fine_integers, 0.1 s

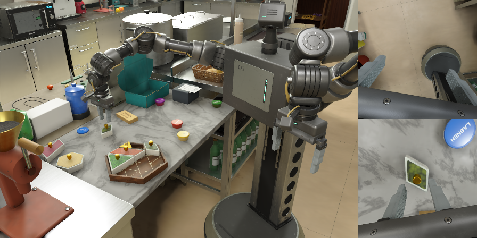R 616 -455 88, 0 0 -100, 36 -93 0, 40. L 420 441 313, 0 0 -100, 0 -100 0, 110. Base. Camera 1021 830 789, -47 -74 -48, -84 55 -2
61608,-45482,8773,-30855,-5809,21,3996,41982,44055,31292,-31416,7,3,11000,0,0,0

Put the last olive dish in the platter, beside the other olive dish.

61674,-45471,8381,-30862,-5805,19,3996,41998,44065,31286,-31413,7,2,11000,-18,0,5
